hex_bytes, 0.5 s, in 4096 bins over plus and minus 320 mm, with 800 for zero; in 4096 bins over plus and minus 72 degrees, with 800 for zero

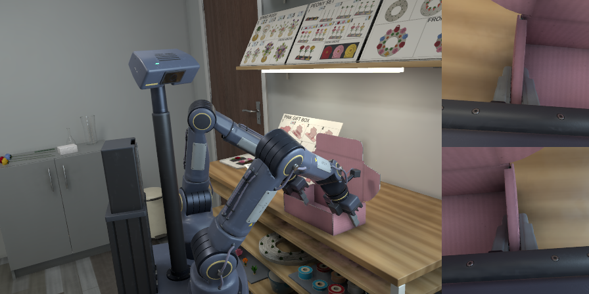R 389 556 1120, 44 87 24, 48 -1 -88, 10. L 272 555 1329, 45 86 25, 48 0 -88, 10. Base. Camera 579, -2 24 97, 100 8 0

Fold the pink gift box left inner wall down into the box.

7A08E47C67687FB908EC88BE9068197647F4900EBF800800800
